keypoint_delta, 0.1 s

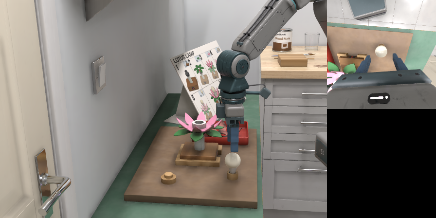R 175 501 1213, 0 100 0, -2 0 -100, 64. Camera 634, -1 31 95, 100 4 0

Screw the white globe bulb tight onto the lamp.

R500503500495500500504500500
